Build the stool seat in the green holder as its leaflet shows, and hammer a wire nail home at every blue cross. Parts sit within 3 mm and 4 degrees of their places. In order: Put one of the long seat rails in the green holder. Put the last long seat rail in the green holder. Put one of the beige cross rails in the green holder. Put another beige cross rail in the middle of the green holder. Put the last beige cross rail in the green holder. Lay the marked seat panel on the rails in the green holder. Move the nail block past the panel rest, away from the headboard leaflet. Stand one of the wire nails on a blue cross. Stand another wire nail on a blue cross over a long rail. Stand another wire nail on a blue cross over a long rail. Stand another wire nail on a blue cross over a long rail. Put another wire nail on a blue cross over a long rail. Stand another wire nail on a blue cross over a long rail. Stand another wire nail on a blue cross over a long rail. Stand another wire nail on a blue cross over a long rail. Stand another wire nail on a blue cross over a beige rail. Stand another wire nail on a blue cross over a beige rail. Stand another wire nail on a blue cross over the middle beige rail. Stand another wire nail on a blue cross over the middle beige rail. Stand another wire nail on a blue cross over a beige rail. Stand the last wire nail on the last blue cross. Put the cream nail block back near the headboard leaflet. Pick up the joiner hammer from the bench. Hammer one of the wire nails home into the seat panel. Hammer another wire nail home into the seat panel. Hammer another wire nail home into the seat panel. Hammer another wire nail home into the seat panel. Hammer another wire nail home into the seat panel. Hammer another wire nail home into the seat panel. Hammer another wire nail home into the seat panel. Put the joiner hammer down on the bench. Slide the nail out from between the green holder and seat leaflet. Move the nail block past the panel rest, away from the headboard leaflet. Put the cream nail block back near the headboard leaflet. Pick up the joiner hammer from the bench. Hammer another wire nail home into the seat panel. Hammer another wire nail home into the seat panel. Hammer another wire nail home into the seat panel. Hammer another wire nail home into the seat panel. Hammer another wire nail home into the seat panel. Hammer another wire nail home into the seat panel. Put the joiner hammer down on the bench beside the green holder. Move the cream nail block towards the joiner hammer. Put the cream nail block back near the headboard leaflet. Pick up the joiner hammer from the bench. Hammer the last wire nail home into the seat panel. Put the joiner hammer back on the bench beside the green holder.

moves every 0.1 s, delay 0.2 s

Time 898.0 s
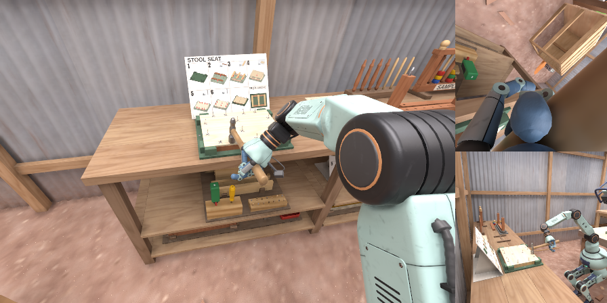C538 R502604360434572480433431472027t500499636i485490579m538478558e548529290 E490538

R499522506496501500500
R498427499516500501500m442529461
R501481499503501500500
R503570502486501499500
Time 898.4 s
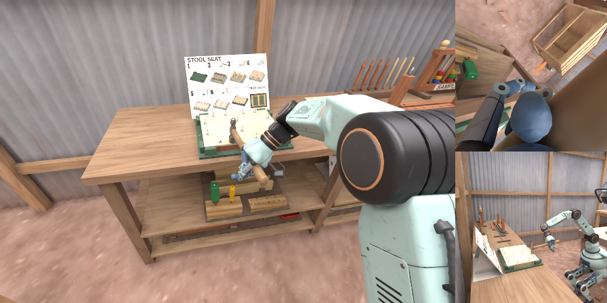C538 R502604360434572481433431472027t500499636i485489579m539478558e548529290 E490538

R500522504495500500500
R498427499516500500500
R501480498503501500500
R503569502485501499500
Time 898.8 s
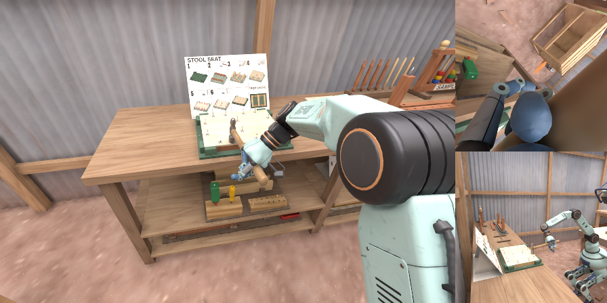C538 R502604360434572480433431472027t500499636i485489579m539478558e548529290 E490538

R500522505495501500500
R498427499517500501500
R502479497503501500500
R503571502485502499500
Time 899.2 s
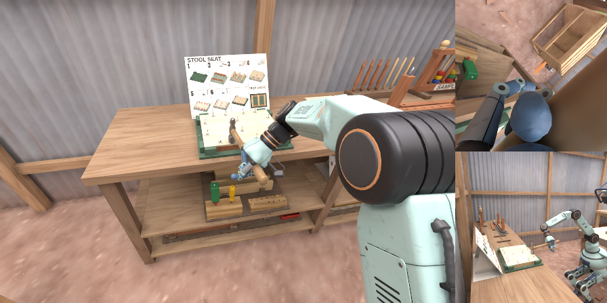C538 R502604360434572480433431472027t500499636i485489580m538478558e548529290 E490538

R499521505496501500500
R498426499516500500500
R502479498503501500500
R503570502485501499500m442530461
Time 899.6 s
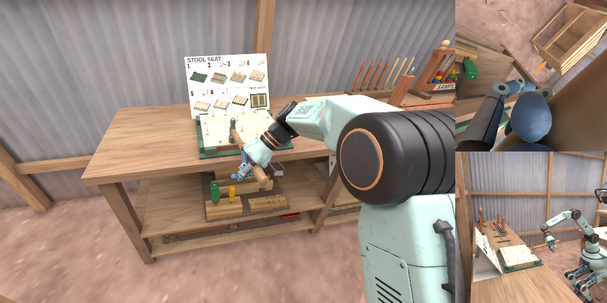C538 R502604360433572481433431472027t500499636i485489579m538478558e548529290 E490538

R500521505496500500500
R498427499517500501500
R501480498503501500500
R503571502485501499500i530524441
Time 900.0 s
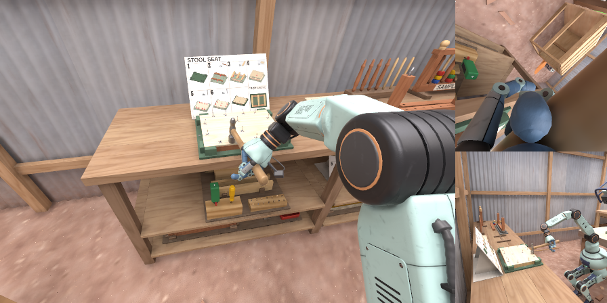C538 R502609361434571478433430474027t500499636i485490579m539478559e548529290 E490538

R500521505495501500500
R498426498516500500500
R501479497503501500500
R503571502486502499500
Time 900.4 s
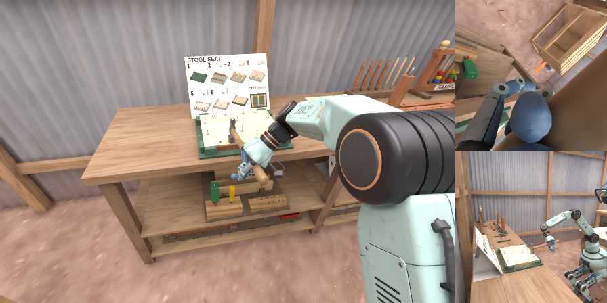C538 R502604360433572480434431472027t500499636i485489579m538478558e548529290 E490538

R500521505496501500500
R498427498516500500500
R501479498503501500500
R503569503486501499500
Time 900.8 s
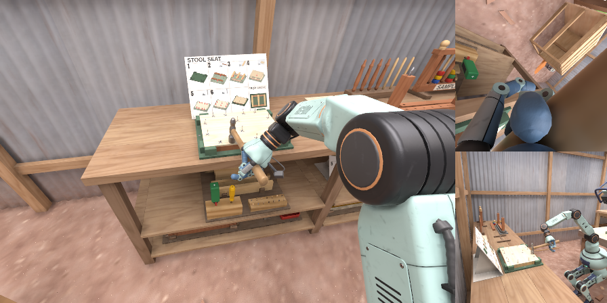C538 R502604360434572480433431472027t500499636i485489579m538478558e548529290 E490538

R500521505496501500500
R498427498516500501500
R502480497503501500500
R503571502485502499500
